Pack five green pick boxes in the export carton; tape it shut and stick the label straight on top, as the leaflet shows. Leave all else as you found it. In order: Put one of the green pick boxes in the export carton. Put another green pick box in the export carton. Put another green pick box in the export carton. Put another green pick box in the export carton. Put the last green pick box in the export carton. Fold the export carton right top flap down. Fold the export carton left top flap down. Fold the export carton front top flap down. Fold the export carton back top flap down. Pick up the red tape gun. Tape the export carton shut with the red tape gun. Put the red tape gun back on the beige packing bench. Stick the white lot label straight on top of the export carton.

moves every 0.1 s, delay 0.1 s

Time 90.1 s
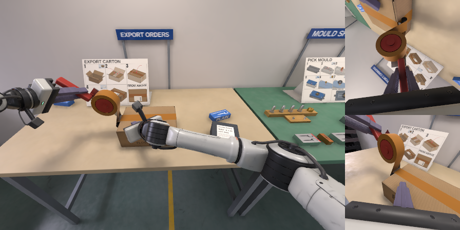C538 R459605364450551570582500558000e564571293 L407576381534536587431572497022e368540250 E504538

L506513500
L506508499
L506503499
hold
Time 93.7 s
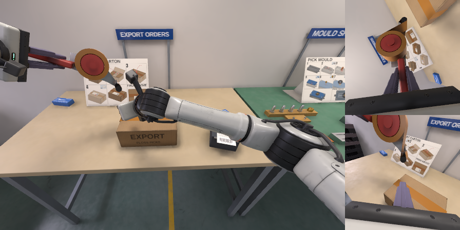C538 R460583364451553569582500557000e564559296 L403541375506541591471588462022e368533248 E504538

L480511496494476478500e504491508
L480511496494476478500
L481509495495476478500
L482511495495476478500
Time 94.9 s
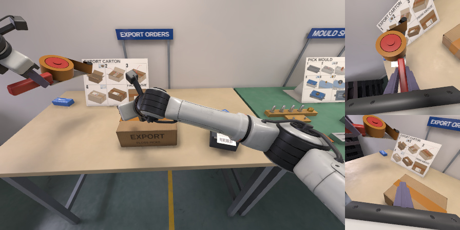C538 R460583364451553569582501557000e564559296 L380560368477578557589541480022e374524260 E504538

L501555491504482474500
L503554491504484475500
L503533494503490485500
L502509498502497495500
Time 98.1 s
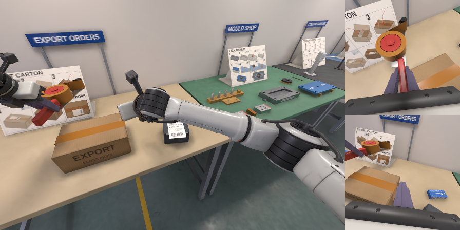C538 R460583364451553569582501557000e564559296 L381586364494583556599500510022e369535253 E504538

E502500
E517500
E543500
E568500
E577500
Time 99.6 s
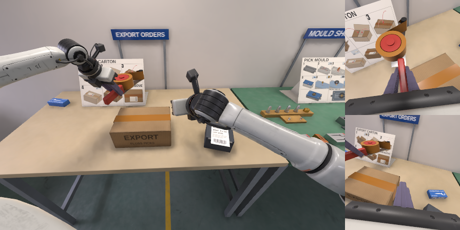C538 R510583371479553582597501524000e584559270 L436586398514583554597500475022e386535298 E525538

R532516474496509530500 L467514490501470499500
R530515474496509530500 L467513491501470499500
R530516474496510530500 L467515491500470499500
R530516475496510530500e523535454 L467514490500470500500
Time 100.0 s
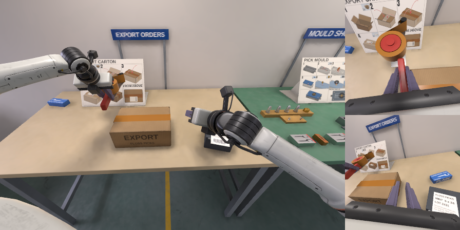C538 R522589360469547582591541511032e598575256 L423592395491583555598499518022e385537297 E525538

R531516475496509530500e520530452 L467514490501470500500
R531516475496509529500e516528450 L468514489501470500500
R531516475495510529500e511525449 L468514488500470500500
R531515476495510530500e508521449 L468513489500470501500
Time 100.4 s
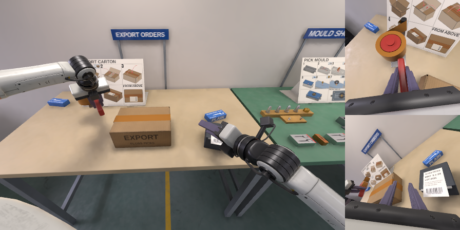C538 R537597348461536585559580493040e608592229 L407600390466584542576498565022e388537300 E525538

R531515476496509530500 L469514488501470501500
R532516476496509529500 L470514487501470501500
R532515475496510529500 L470513487500470501500e513498513
R530514477496509527500 L470513487500470501500
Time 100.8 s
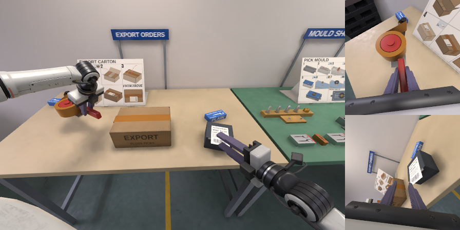C538 R550603339460525588522596482040e610597213 L395606385453585525543498590022e391537303 E525538

R519509486498505517500 L471513488500470501500
R507503496500502506500 L472515487500471501500
L476518489500475501500
L481521491500480502500
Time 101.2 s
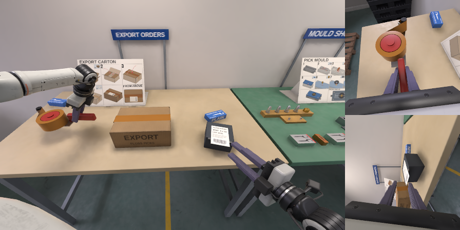C538 R558607332462518591494597478040e610598201 L381613379448586497493499600022e398539310 E525538

L490527495500489502500
L496531498500496502500
L499526499
L500518500498500501528
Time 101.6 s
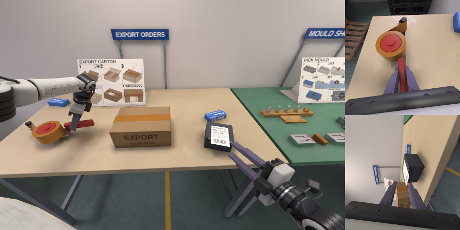C538 R558607332462518591494597478040e610598201 L377626377449585490478498597022e402545313 E525538

L500508500
hold
hold
hold
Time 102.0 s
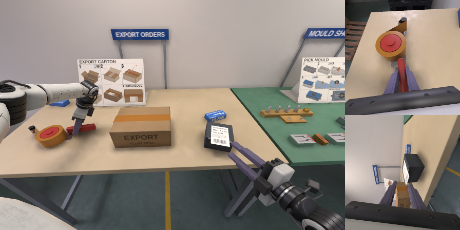C538 R558607332462518591494597478040e610598201 L376630377449585489478500597028e404546315 E525538

hold
hold
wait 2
L500501500
L500501499
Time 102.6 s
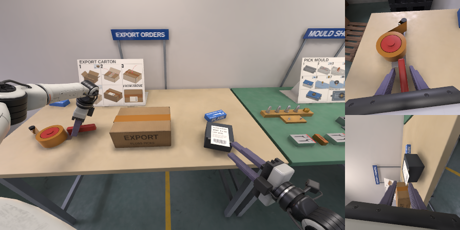C538 R558607333462518591494597478040e610598201 L376630377448585488478500598050e404546315 E525538

L500501499
hold
hold
R496509510 L507478502
R492517519 L514455504502501500530
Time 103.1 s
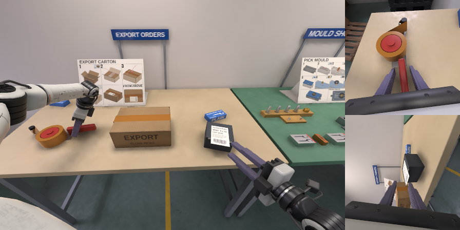C538 R558607332462518591494597478040e610598201 L376630377448585488478500598050e404546315 E525538

R491516522 L517444506506504498500
R491512521e491505521 L517443507510506496500e475476480
R491507519e492503520 L514444507510505496500e478480480
R493504517499500499460e492503517 L509446504507504497500e487485487
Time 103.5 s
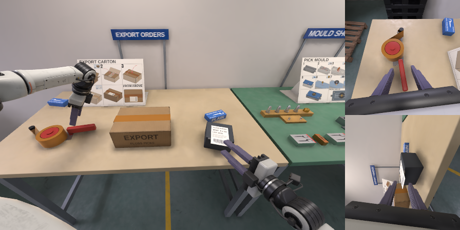C538 R554613341462518591494598479040e606601210 L383608379451587499483492598071e396537309 E525538

R497503511e495503510 L494453498495497502500
Re498501503 L482462491485491506500
L487478493487493505500
hold
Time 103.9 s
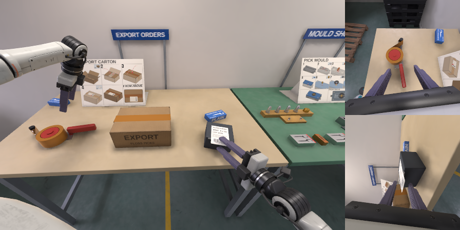C538 R552615346462519590495597478034e604602215 L382588379450586493480496598080e399530310 E525538

R499499499
hold
hold
L500500500
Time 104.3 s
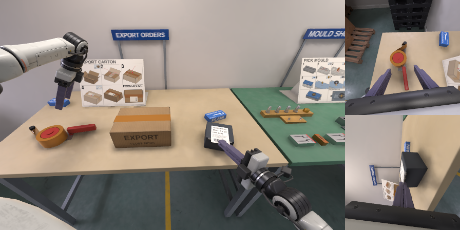C538 R552613346462518591495598479000e604602215 L380586378448585489478500598080e402530312 E525538

hold
R499503498
R498496494
R497486489e499503491
R497474487e501501492
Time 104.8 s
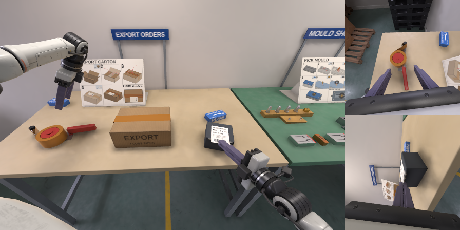C538 R552613346462518591495598479000e604602214 L380586378448585488478500598080e401530311 E525538

R498467491e503498498
R496465496499498500500e510490506
R494466497497494499500
R489472496493487498500
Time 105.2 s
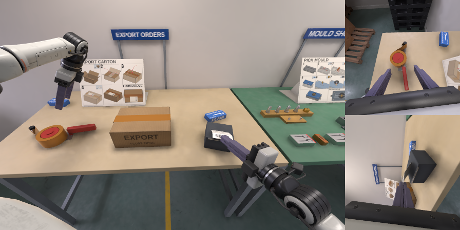C538 R550598342460520589496597477000e608598215 L380586378448585489478500598080e402530312 E525538

R486480495490481496500
R486487495488478495500e523456530
R484489494487476495500e507470533
R481488493487474495500
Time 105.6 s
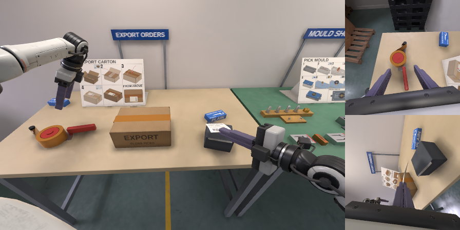C538 R545590339439536571510592463000e618580228 L380586378448585489478500598080e401530312 E525538

R482486492486474495500
R482486491486473495500
R483487491486473495500
R484487490486473494500
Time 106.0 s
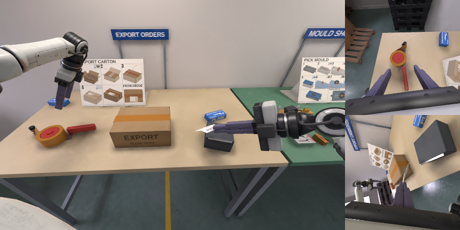C538 R537584336421552533534582454000e611569248 L380585378448585489478500598080e401530312 E525538

R486486490486474494500
R488488491487477494500
R491490493490481495500
R493492494491484496500
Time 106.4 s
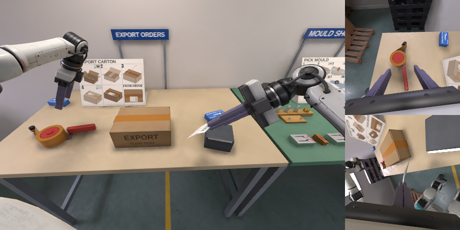C538 R532578332420560496555571456000e598557263 L380586378448585489478500598080e401530312 E525538

R496494496493489497500
R498498498
hold
hold
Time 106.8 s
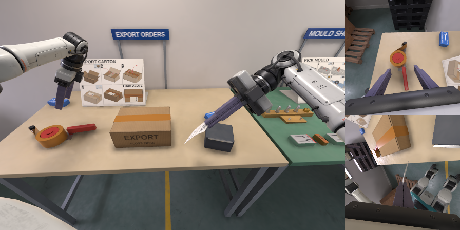C538 R529576330425562477565564460000e584547272 L380586378448585489478500598080e402530311 E525538

R501500501500500500500
R500500501
B501500501
B504500508
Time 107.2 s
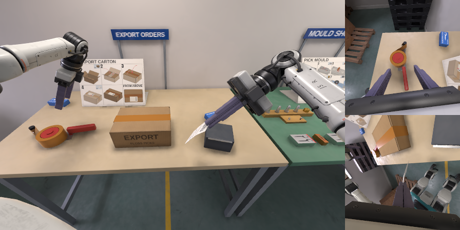C538 R529576331425562477565564460000e584547272 L380586378448585489478500598080e402530312 E525538

B509500520
L499501500 B515500534
R498501501 B521501547
L498501500 B526502557
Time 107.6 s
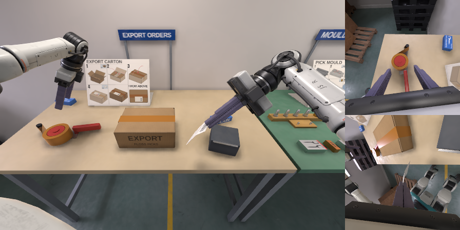C538 R529576331425562477565564460000e584547272 L380585378448585489478500598080e401530312 E525538

B529502565
B532502570
L499500499500499500500 B533502573
B533502574
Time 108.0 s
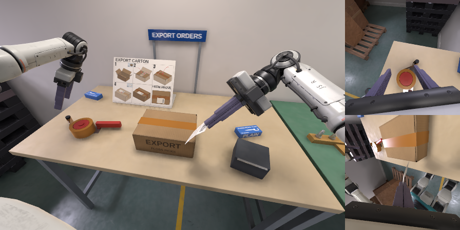C538 R529576331425562477565564460000e583547272 L380586378448585489478500598080e401530311 E525538

B532502572
R499499500 L500500500 B530502567
B527502559
B523501550
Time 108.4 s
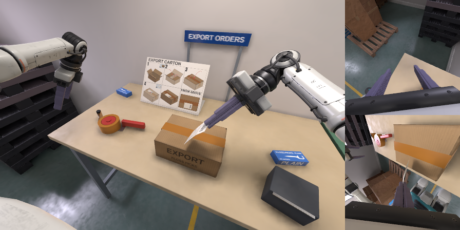C538 R529576331425562477565564460000e583547272 L380586377448585488477500597080e401530311 E525538

R501500500 L501499500 B518501539
B511500526
R501500499 L501499500 B505500512
L502499500500501500500
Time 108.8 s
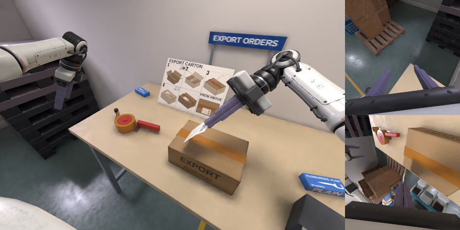C538 R529576331425562477565564460000e583547272 L380586377448585488477500597080e401529311 E525538

hold
R501500500
hold
hold
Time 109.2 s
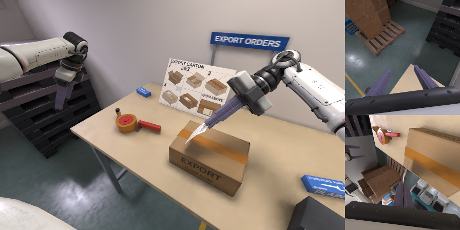C538 R530576331425562477565564460000e584547272 L381586378448585489478500598080e401530312 E525538

R507508496506500509500 L527507502496512496460
R512516492511500517500 L555515504491525492460
R513524492508500514500 L567517502489530492460
R507528496504500506500 L566516500490529492500
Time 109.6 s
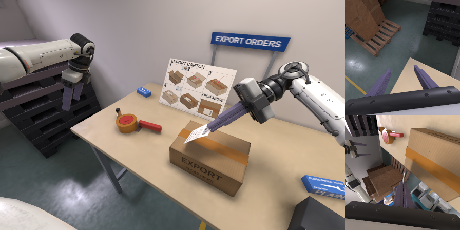C538 R532579329418554482557575465000e592556267 L392589379451587492497507600080e402530312 E525538

R506525495501500502500 L563518497490529491460
R511520492 L564516495491529491500
R515519491 L566513491492529492500e511498506
R513520492 L566511489493530492500e512496506
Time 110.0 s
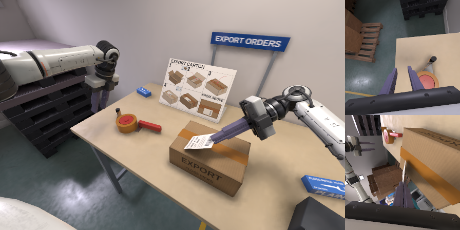C538 R536590326415550484552579468000e596564262 L421596378460592499541519589027e407531315 E525538

R510521494 L564510486494530492500
R507521496 L563507484495530493500
R505518497 L563503481497531493500
R504515498 L563500479498531493500
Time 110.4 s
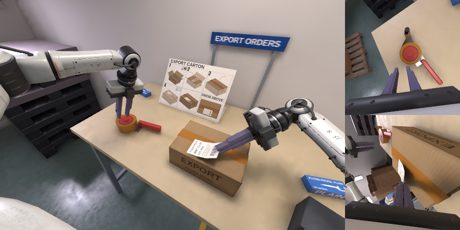C538 R541599324415550484552579468000e598568259 L449600372471595507578520559028e412530318 E525538

R502508499 L562497477500531494500
L560494476502531494500e511492503
R500500500 L558490474504531493500
L556486472506531493500
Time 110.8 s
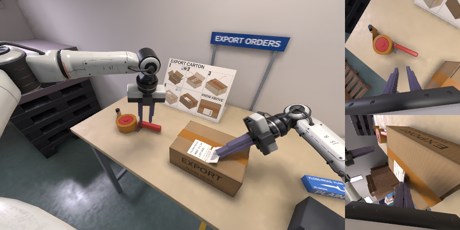C538 R541603323415550483552579468000e598570259 L476599362485597518598512516028e418528320 E525538

L554483470508530492500
L552481469509529492500
L550479468511529492500
L546479469511527492500e504493500
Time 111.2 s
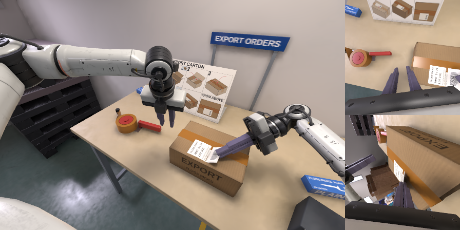C538 R541603323415550483552579468000e598570259 L500592349507595532596503471028e421525321 E525538

L528486480506517494500e502494499
L509495493
hold
L499501501
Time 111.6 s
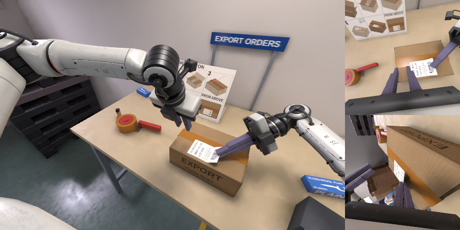C538 R541603323415550484552579468000e598570259 L513586340523590538585500447028e422523321 E525538

hold
L500500500500500500500
R500499500500500500514 L509505494
L527513483
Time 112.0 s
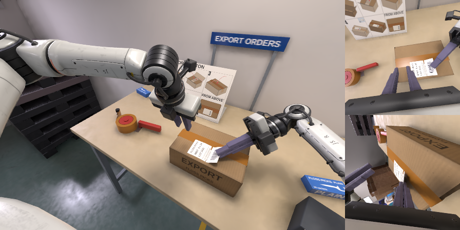C538 R541603323415550483552579468000e598570259 L513586340523590537585500447028e422523321 E525538

R500498500 L537520478
L535524479
R500498500 L523529485e531508505
L510533493
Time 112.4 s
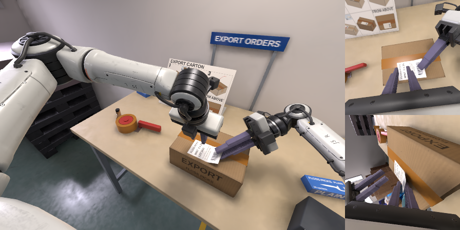C538 R541602323415550483552579468014e598569259 L527595332523590537585500447028e438525324 E525538

R504498498 L502530499
R512499493 L500523500
R518499489 L500513499
R519498488 L500508499
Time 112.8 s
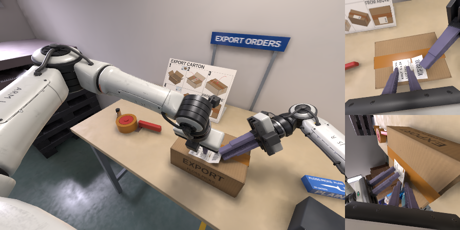C538 R546601320415550484552579468014e602570257 L529606331523589538585500448028e442530326 E525538

R518491489 L500502499
R517477489 L500491499
R517463486500500500540 L506486496
R518454480500500500540 L517490489
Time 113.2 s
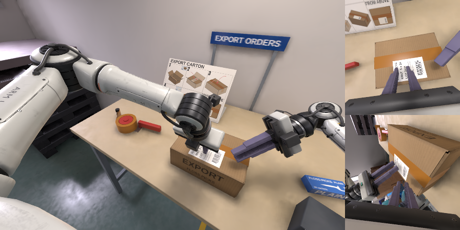C538 R553594316415550484552579468014e606568252 L529604331523590537585500447028e442530326 E525538

R521453475500499500540 L521500486
R524457473500499500540 L518506490e522499499
R526470468499500501540 L511509494
R531491461499500501500 L504512497
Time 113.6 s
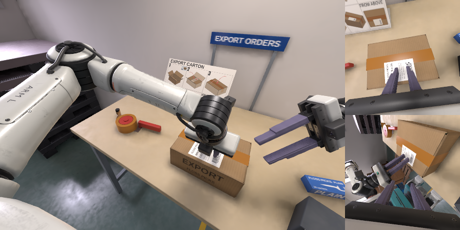C538 R562575305415551484553579468054e616562245 L537604326523590537585500447028e451529325 E525538

R526504466e520498467 L500511499
R513504483e511494483 L500507501
Re502498497 L500498500
L500482500
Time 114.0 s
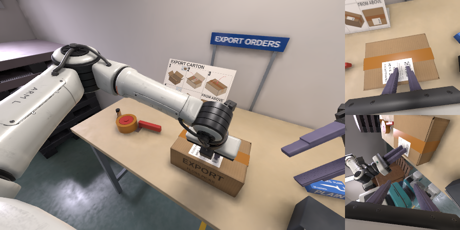C538 R571575294415550484552579468079e624561233 L537606326523590538585500447028e453530326 E525538

L498463502500499501540
L494452502501497503540
L495449502501498503540
L503448499500501499540e495474492
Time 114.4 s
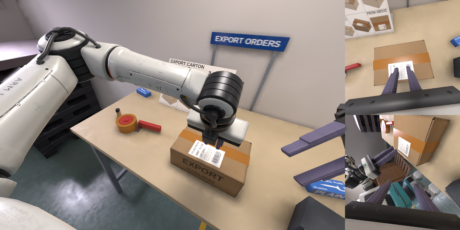C538 R571575294415550484552579468079e624561233 L536590326520590539586503449028e452523324 E525538

L505459498499502497540
L503480498499501498534
hold
hold
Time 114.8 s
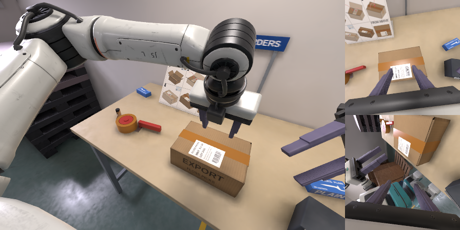C538 R571575294415550484552579468079e624561233 L537576326523590537585500448068e450515322 E525538

hold
L500500500
hold
hold
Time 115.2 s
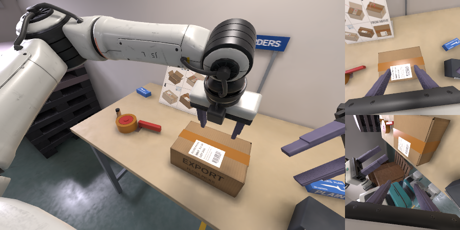C538 R571575294415550484552579468079e624561233 L537576326523590537585500448080e450515322 E525538

hold
hold
hold
hold
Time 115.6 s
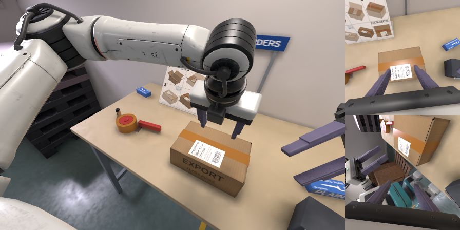C538 R571575294415550484552579468079e624561233 L537576326523590537585500448080e450515322 E525538

done
